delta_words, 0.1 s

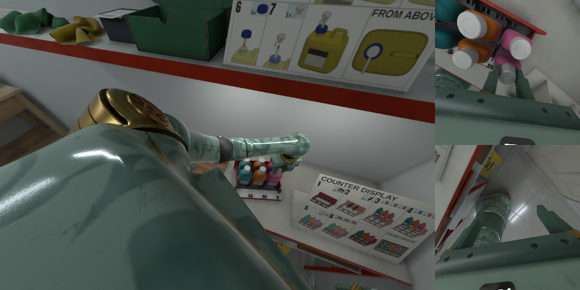R 399 604 -113, 0 100 0, 55 0 -84, 110. L 290 619 335, 0 100 1, 99 0 12, 31. Base. Head 57 51. Camera 790, 0 78 62, 100 0 0

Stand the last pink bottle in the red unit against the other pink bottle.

R right 0 L down 2 near 1 close 30 B500500500 E500500
